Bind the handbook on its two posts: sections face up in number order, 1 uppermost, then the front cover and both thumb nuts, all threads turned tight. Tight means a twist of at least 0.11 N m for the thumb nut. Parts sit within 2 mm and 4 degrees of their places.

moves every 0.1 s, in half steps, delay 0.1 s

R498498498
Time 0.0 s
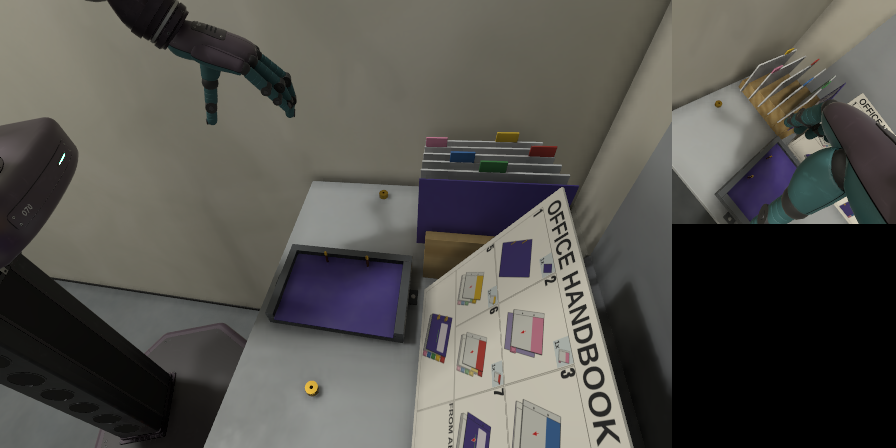C546 R458566374500600500599500514096t515488623i521606624m504606625r487607622l472604602e370452354

B504501495
B514502482
R502500498 B528503465
B542504449
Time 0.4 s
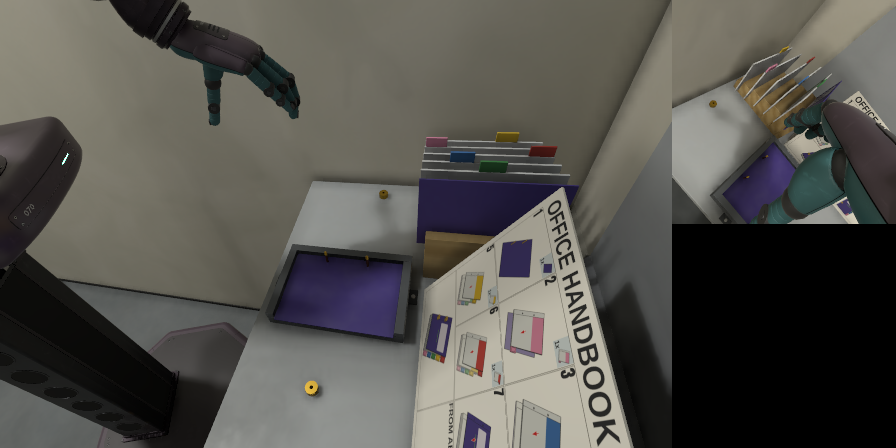C546 R463565370500600500600500509096t515488623i521606624m504606625r487607622l472604602e375452354

B551504438
B556504432
B555504432
B551504436
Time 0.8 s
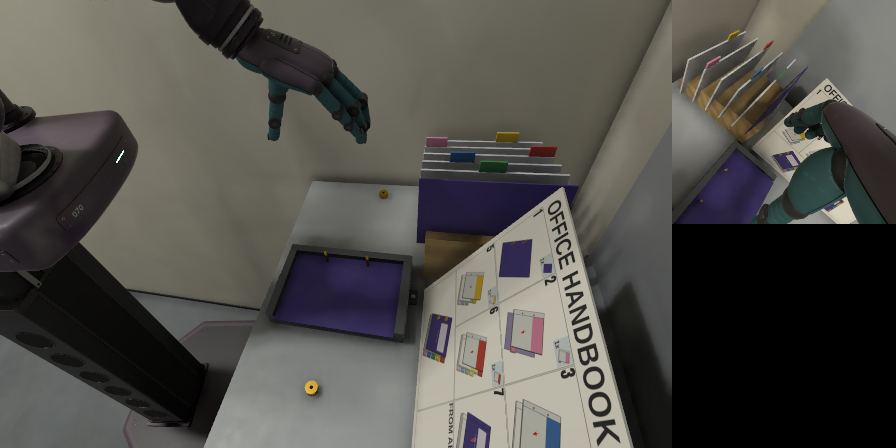C546 R490566350500600500599500490096t515488623i521606624m504606625r487607622l472604602e400452352

B542504446
B531503461
B517502478
hold
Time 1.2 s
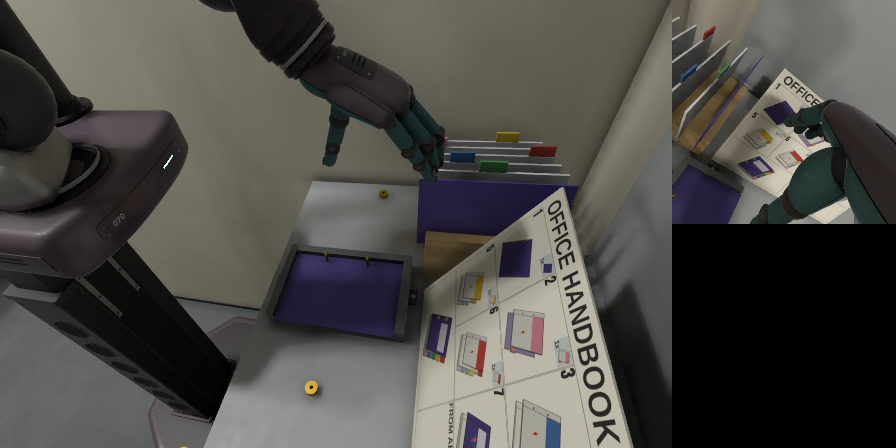C546 R504566336500600500598500478096t515488623i521606624m504606625r487607622l472604602e412451348

hold
hold
hold
hold
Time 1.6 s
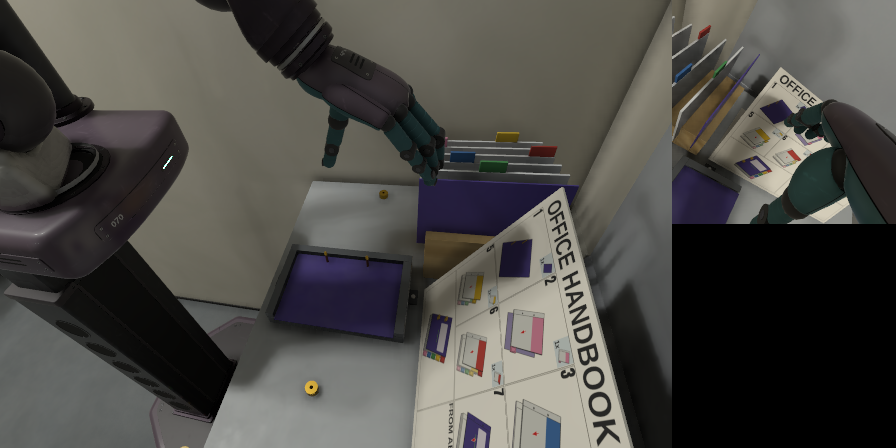C546 R503565335500600500598500478096t515488623i521606624m504606625r487607622l472604602e413451348

hold
hold
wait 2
Ri501500500r500492501l500499501
Ri502500500m501500500r500462496l502480507
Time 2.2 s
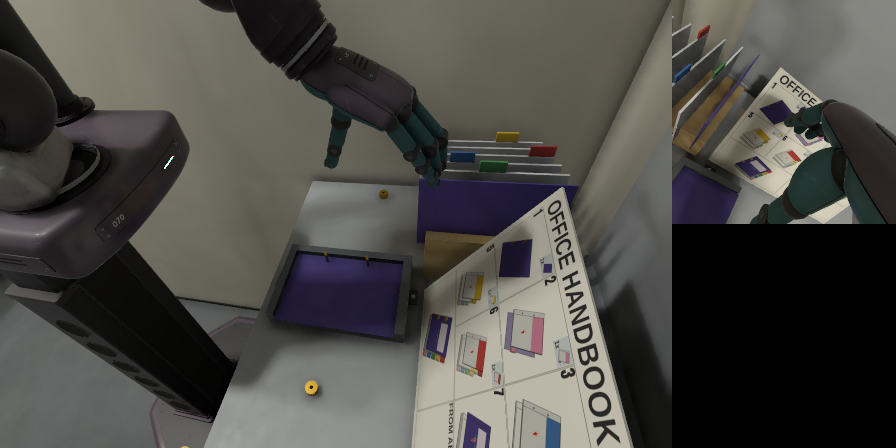C546 R503566335500600500598500478096t515488623i521606624m504606625r487607622l472604602e414452348

Rm502500500r502438471l505448498
Ri502500500m502500500r502448450l507438471
Rr503476452l505461452
Rr501496474l502488464
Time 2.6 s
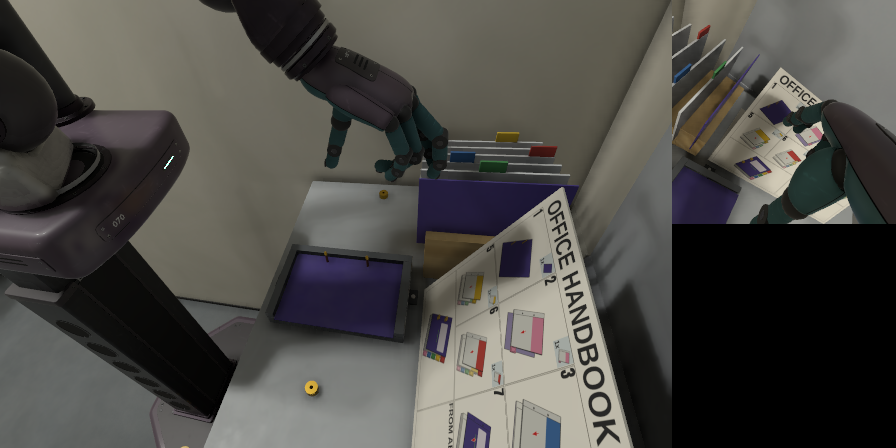C546 R503566335500600500597500478096t515488623i524605624m506606625r490541582l478542588e414452348

Rl500501484
Rr500500498
R500502504503508501500t500511501i500485501m500488500r500500499l500500497
R506506515506524503500t500512501
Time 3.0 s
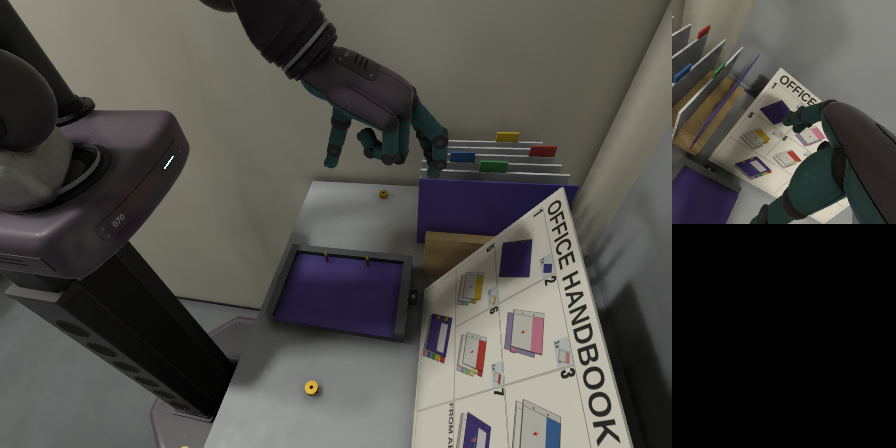C546 R503566335500600500598500478096t515488623i524605624m506606625r490540567l478539561e414452348

R515510526507538505500t500514501i500488500m500488500e525512555
R522512538508546507500t500512500i500489500m500488500e531516572
R527512547508550507500t500512500i500488500m500488500
R529512555510550506500t500512500i500488500m500488500
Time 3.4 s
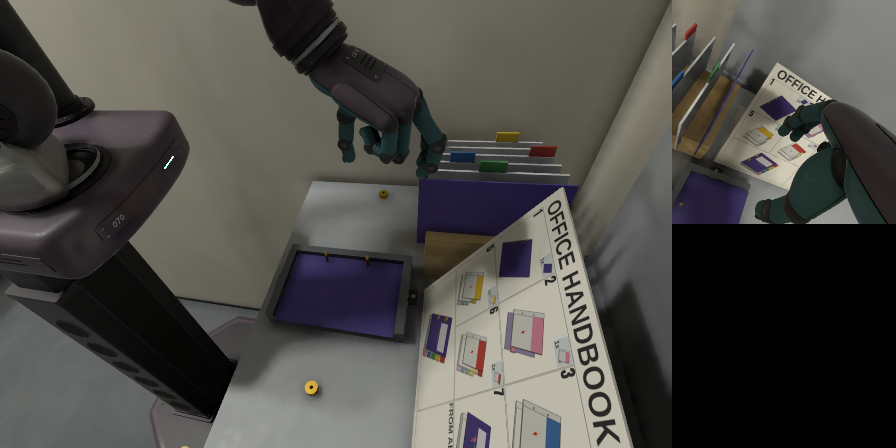C546 R505567339498600504593504462070t515504625i524587626m506591625r490540566l478539560e417453355

R532516563510550506500t500511500i500488500m500488500
R535518568510550506500t500510500i500488500m500488500
R537520571511550507500t500509500i500487500m500488500
R539520575511550507500t500510500i500494500m500488500
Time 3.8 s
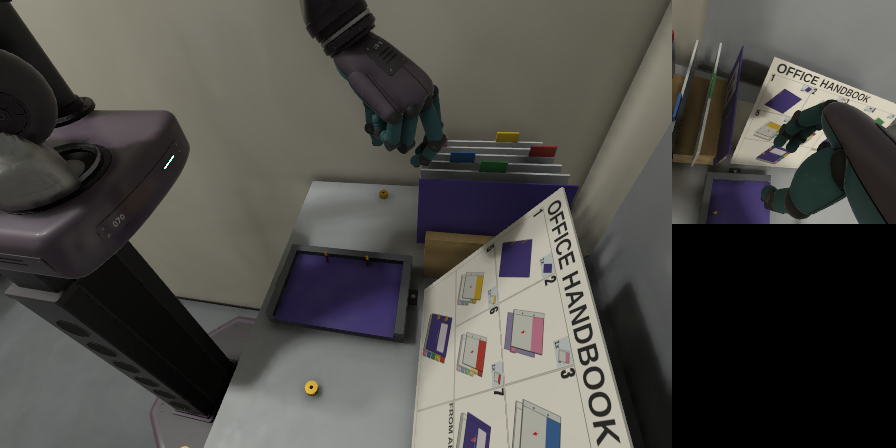C546 R512570350496599511576510436037t515519625i524569626m506573626r490540566l478539560e425459371

R540522576511550507500t500510500i500495500m500494500
R539524579511550507500t500504500m500495500
R540528581511550507500t500504500m500498500
R539528579513550506500t500505499i499497499m500496499r500500499
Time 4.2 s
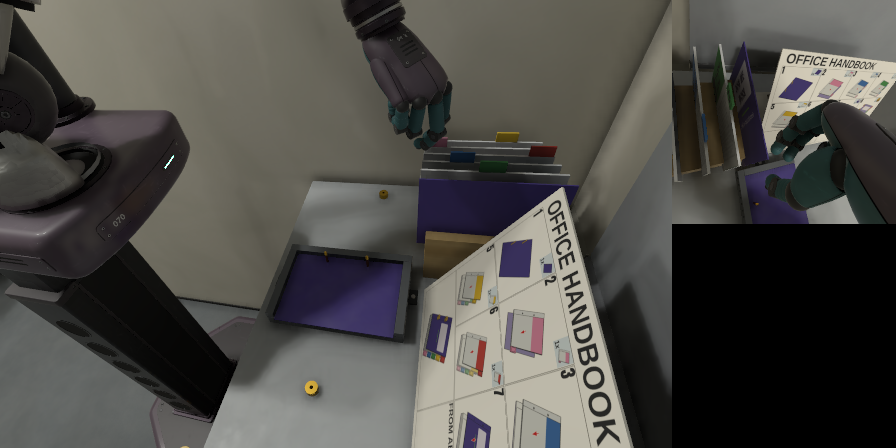C546 R518574363496598519554518418020t515529625i524562626m506563626r490540566l478539560e432467382

R538530577512550505500t500503500i500500499m500500499r500500499
R538530573512550505500t500501500i500501500r499500500
R536532569511550507500m500501500r500500501
R533534564511550507500
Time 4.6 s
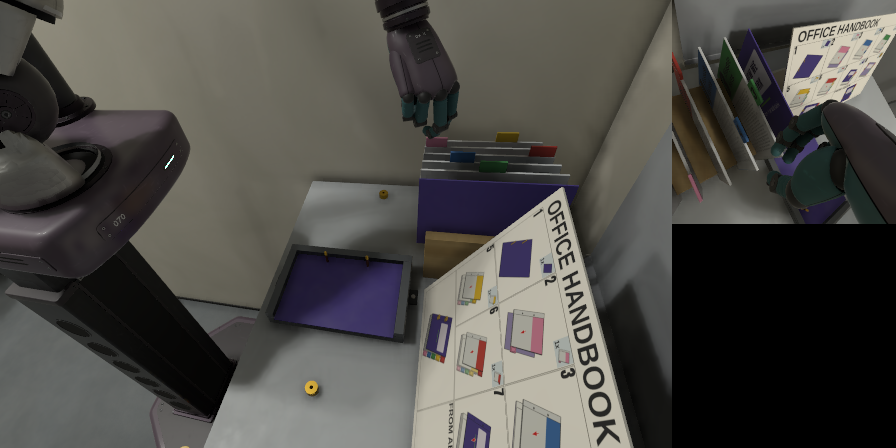C546 R525578374499597525532524408016t515532624i524562625m506562625r490540566l478539560e438475389

R530536559511550507500
R525538555511550507500
R522538550513550506500
R518540547513550506500
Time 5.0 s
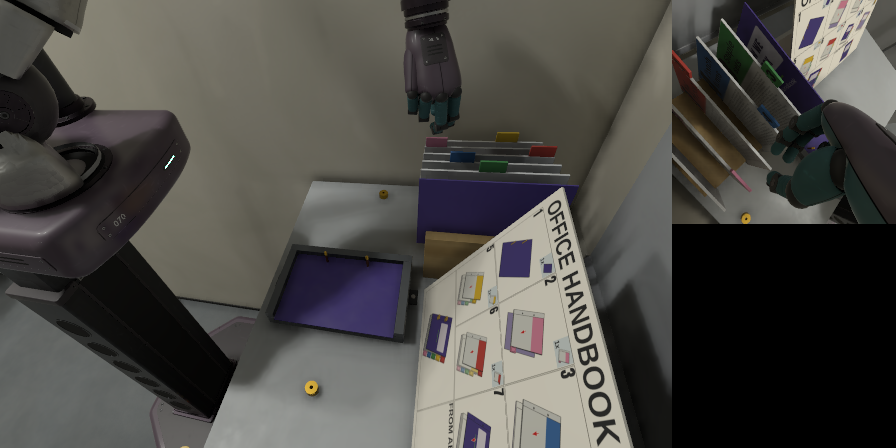C546 R531585386503595531501531405016t515532624i524563625m506562625r490540566l478539560e448487394

R513532539510540506500
R508520525506526503500
R502508511
hold
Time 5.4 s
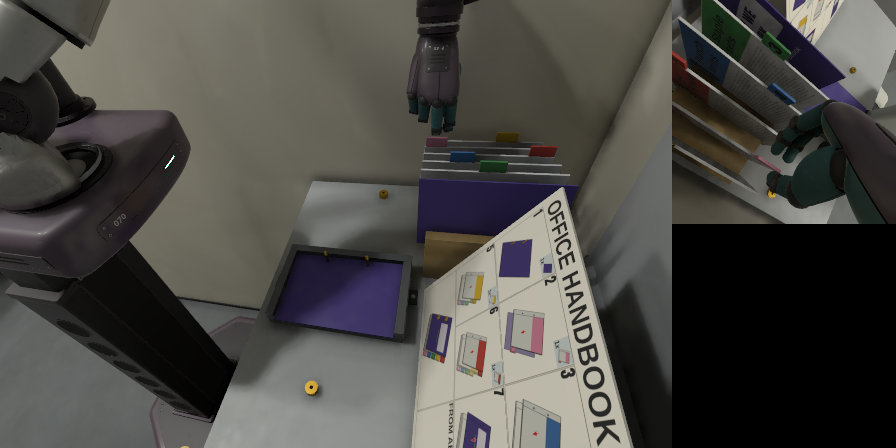C546 R533590392507594534481535408016t515532624i524563625m506562625r490540566l478539560e452493395

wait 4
R496496498
hold
hold
hold
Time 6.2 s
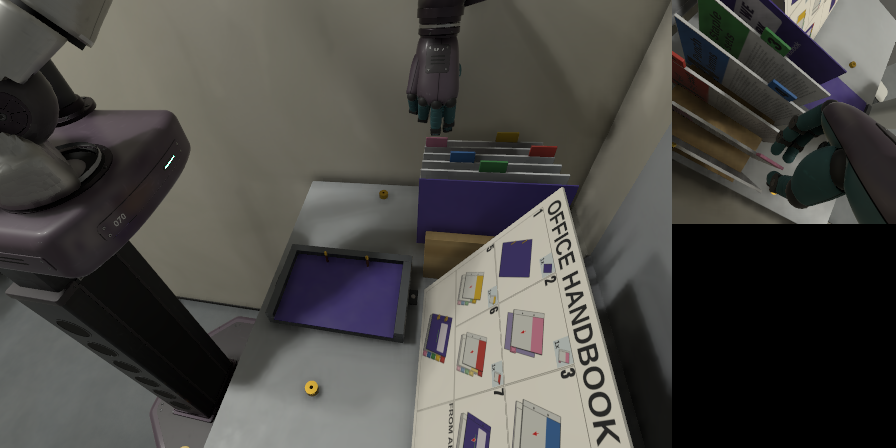C546 R533590392508593535479536409016t515532624i524563625m506562625r490540566l478539560e452493395

R493516500498500501500
R490534499494500501500
R489546502
R491546501
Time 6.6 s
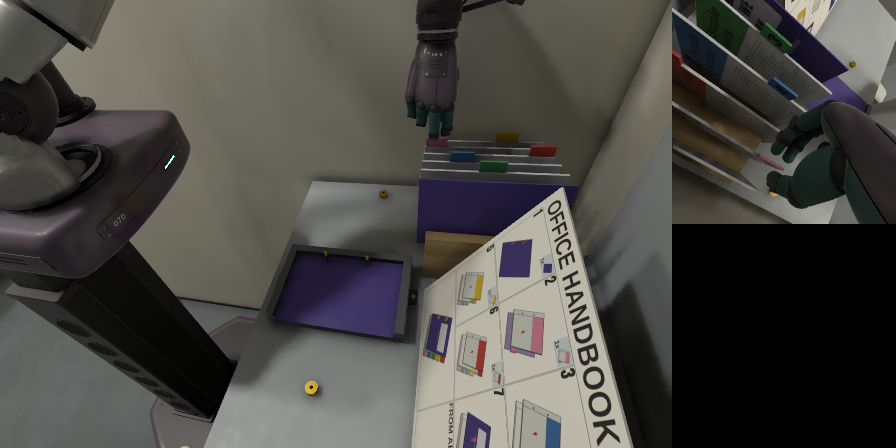C546 R532594392507594532479533408016t515532624i524563625m506562625r490540566l478539560e453495396

R496542500497500499500
R496538498t500505500i500495500m500496501
R497526495
R496512493t500505500i500494500m500495500
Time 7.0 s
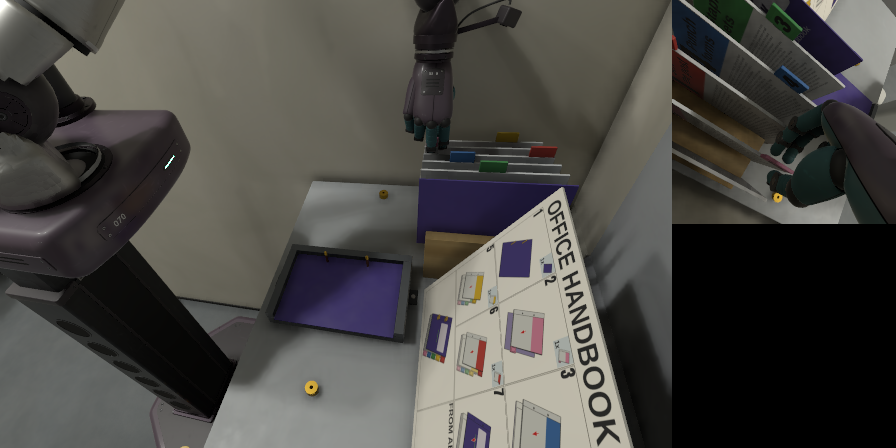C546 R532600393507595531479532408012t515534625i524560626m506560625r490540566l478539560e454498397

Rt500505500i500494500m500495500
Rt500505500i500494500m500496500
Rt500501499i500497499m500501500
Rt500507497i499498498m500499498r500500499l501501499
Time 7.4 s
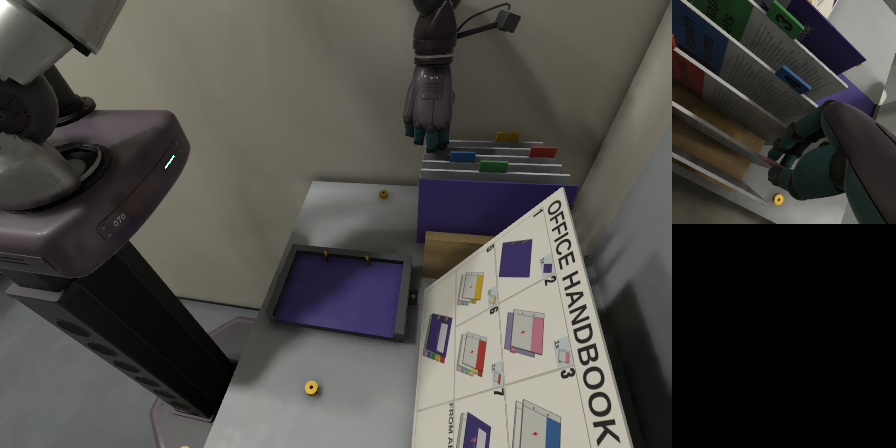C546 R532601392508595531479532408003t515536625i524554626m506554625r490540566l478539560e454499397

Rt501513495i498496498m500497498r500500497l501501497
Rt501516495i498494498m500496498
R490500499t502514495r500500497l501500497
R478498501m500495498r500500497
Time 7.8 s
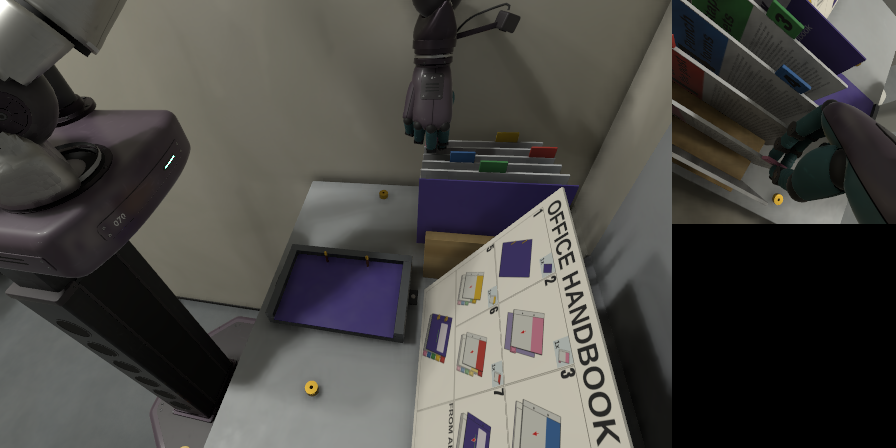C546 R532601392507595531479532408000t515539624i523554625m506554624r490540563l479540557e454499398

R459498505r500500497l500500498
R445498509r500500497l500500498
R437498511
R434498513t501514495r500501497l500501498
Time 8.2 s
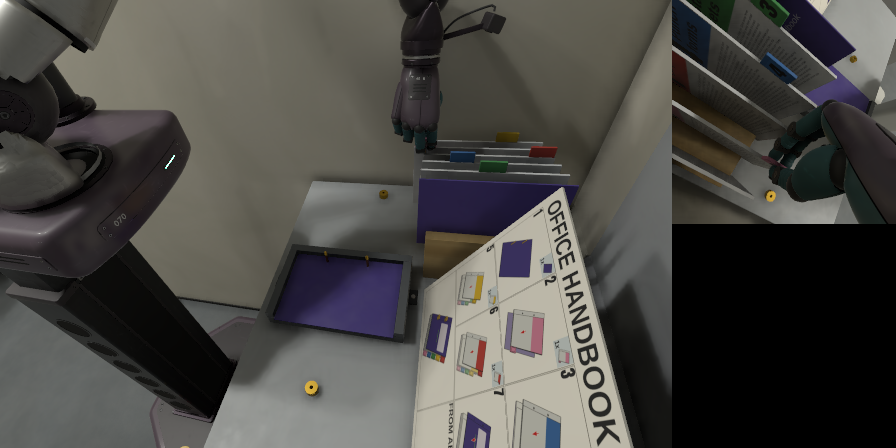C546 R525601393507595531479532408000t515539624i523554625m507554625r490540560l479540554e449495399

R438498513
R446498511
R460498507r500501498l500501498
hold
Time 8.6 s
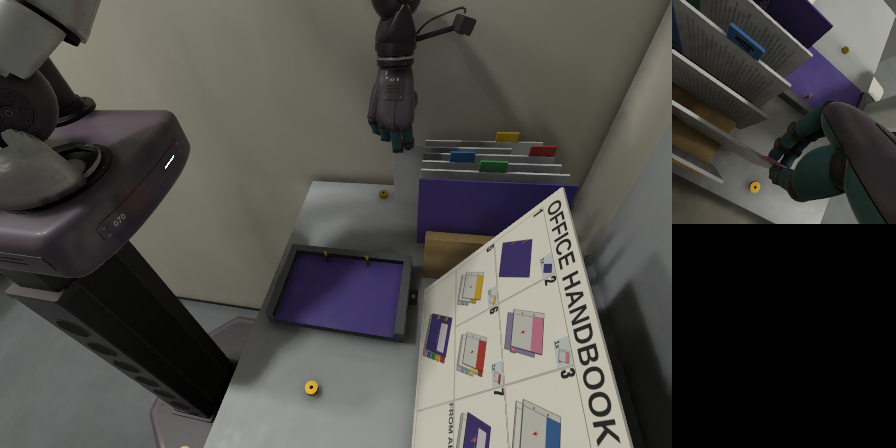C546 R516601395508595531479532408000t515539624i523554625m507554625r490541557l478541552e443491401

hold
Rt501513495r499501499
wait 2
R490498503t501514495i499494497m499494497r500501500
R485498506t501511496i499495498m499495498
